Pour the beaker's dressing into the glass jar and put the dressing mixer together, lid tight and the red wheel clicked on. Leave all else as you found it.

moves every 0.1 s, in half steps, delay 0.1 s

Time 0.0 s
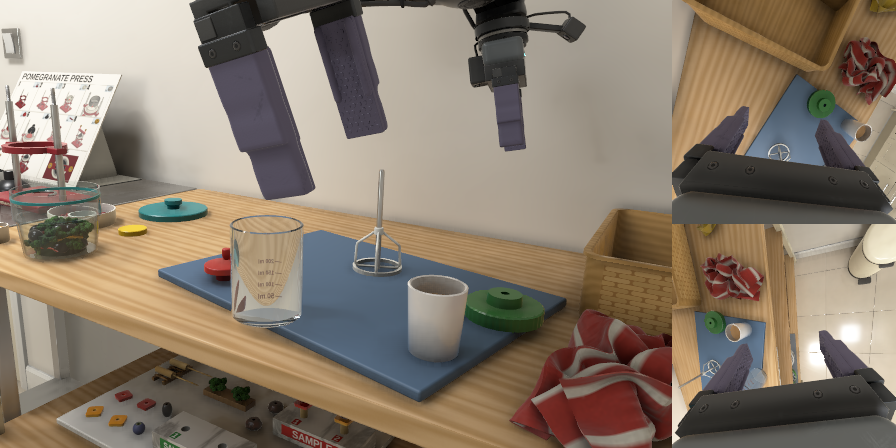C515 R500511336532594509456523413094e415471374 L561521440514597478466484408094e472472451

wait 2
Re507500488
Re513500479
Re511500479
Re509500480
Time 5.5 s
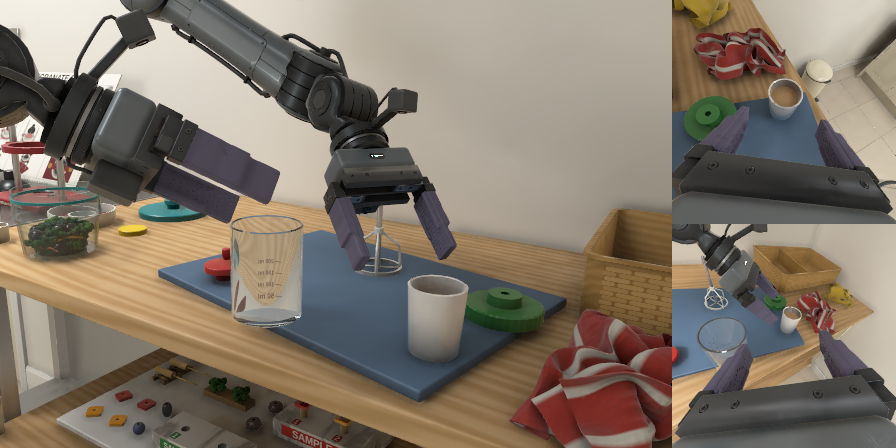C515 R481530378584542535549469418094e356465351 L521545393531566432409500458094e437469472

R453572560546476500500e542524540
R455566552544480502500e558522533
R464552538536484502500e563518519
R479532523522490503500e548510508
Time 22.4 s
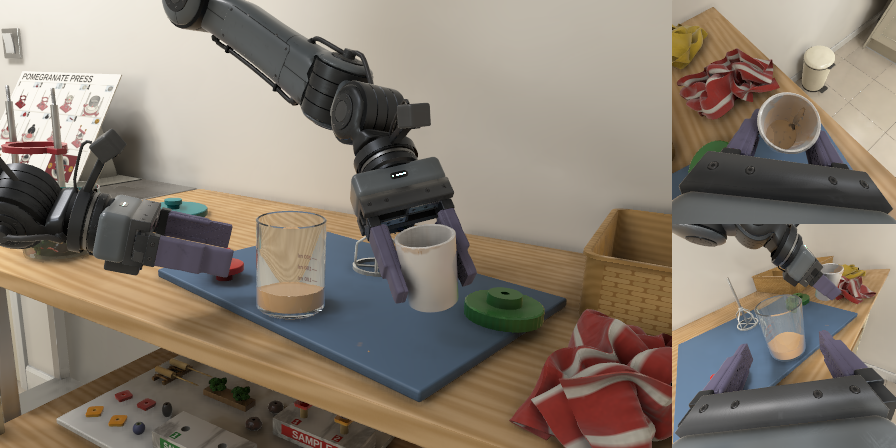C515 R473547404596524517517500402094e360468395 L528550378530568433405514472058e453472470

L508540492485472521500
L504538498493486512500e508498468
L502532502498494504500e507498474
L500522500e505500482
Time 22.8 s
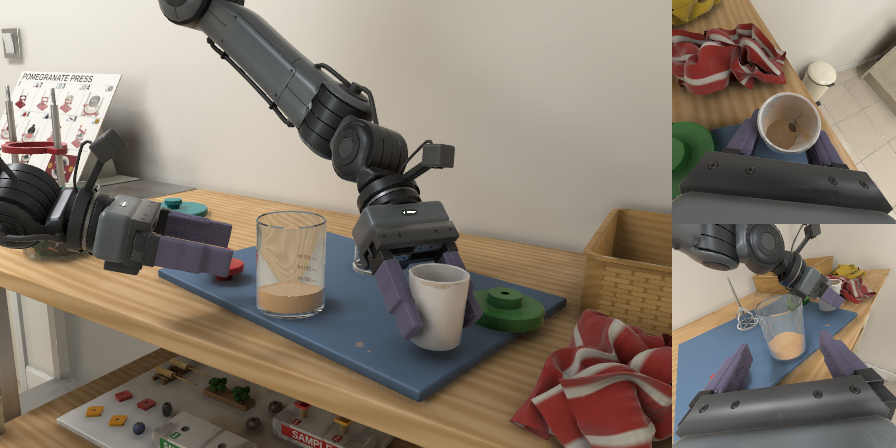C515 R473547404596524517518500402094e360468395 L529559377532566432409500458058e454472462

L500510500500500500500
hold
L500500502
hold
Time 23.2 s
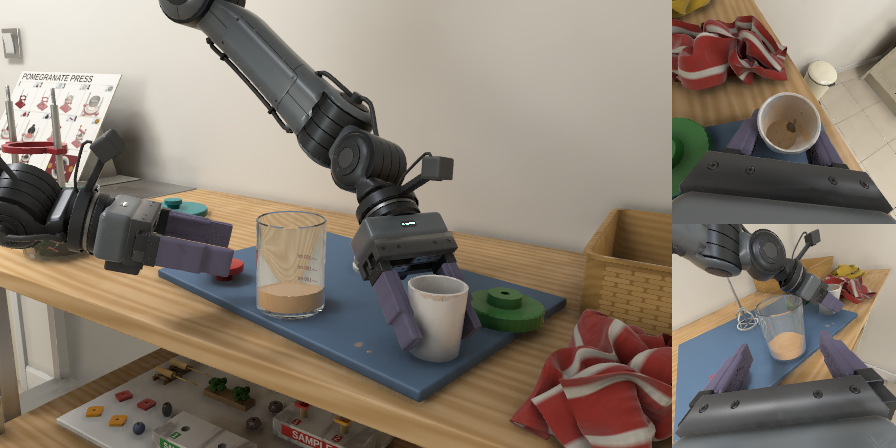C515 R473547404596524517518500402094e360468395 L529560377532566432409500458058e455472461

hold
hold
hold
hold
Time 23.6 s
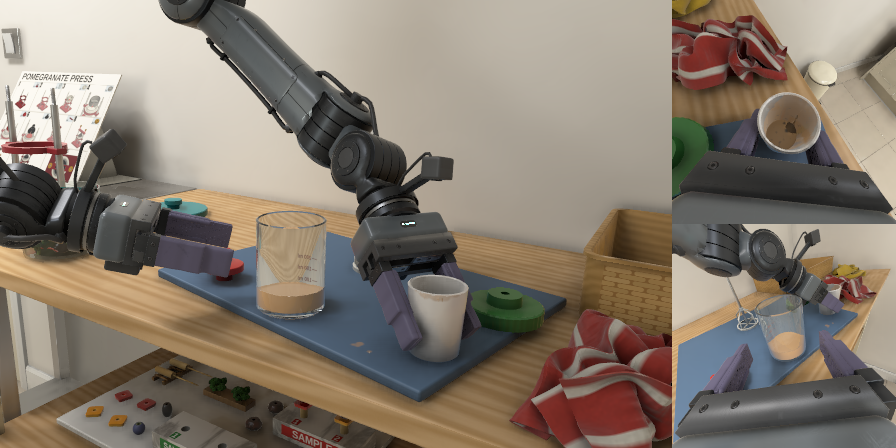C515 R473547404596524517518500402094e360468395 L529560377532566432409500458058e455472461

hold
hold
hold
hold
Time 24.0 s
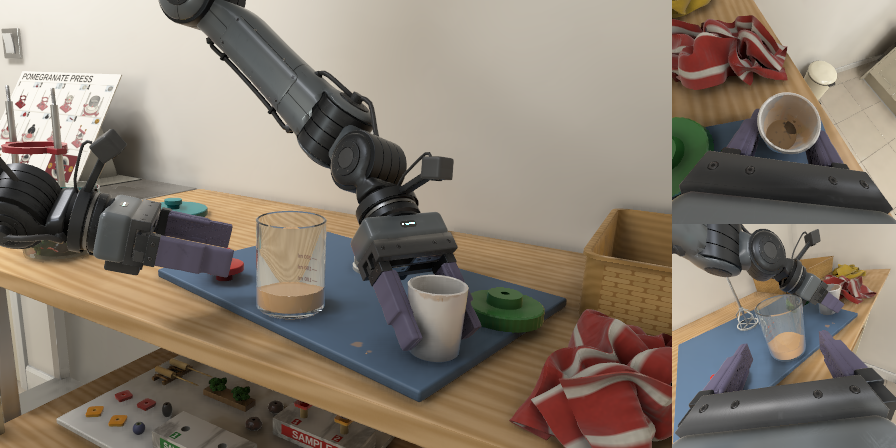C515 R473547404596524517518500402094e360468395 L529560377532566432409500458058e455472461

hold
hold
hold
L500500500500500500522
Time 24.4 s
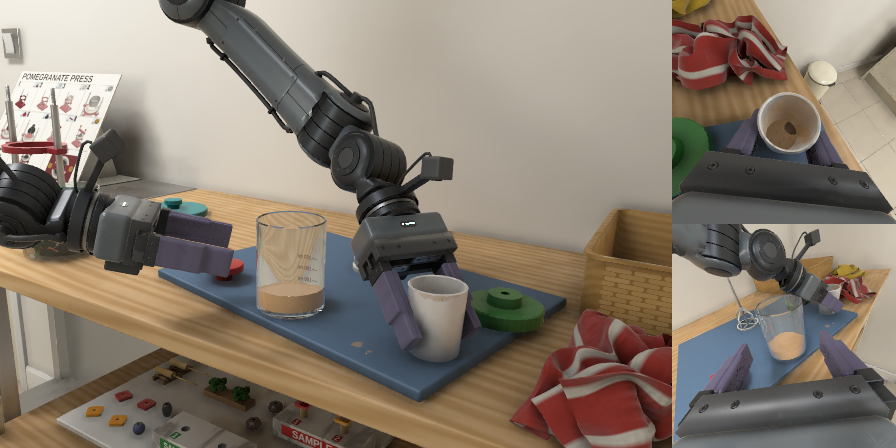C515 R473547404596524517518500402094e360468395 L529560377532566432409500458058e455472461

hold
hold
hold
hold
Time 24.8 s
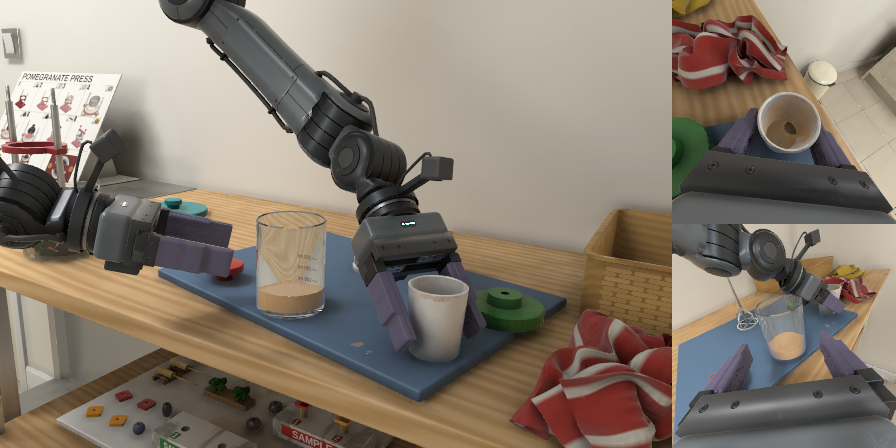C515 R473547404596524517518500402094e360468395 L529560377532566432409500458080e455472461

hold
L500488500
L500466500
L495446512505510488490
